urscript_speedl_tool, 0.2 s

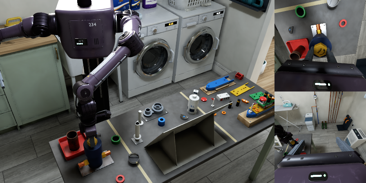R -588 630 800, 44 52 -73, -86 0 -51, 110. L -204 933 806, 0 100 0, 28 0 -96, 40. Base. Camera 1107, 1 62 78, 100 -1 0

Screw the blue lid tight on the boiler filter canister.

speedl(in_tool([0.000, 0.000, 0.000, 0.00, 0.00, 0.00]), a=5) # right
rq_move(0) # right
speedl(in_tool([-0.001, -0.002, 0.001, 0.00, 0.00, 2.02]), a=5) # left
rq_move(184) # left
set_base([0.000, 0.000, 0.00])
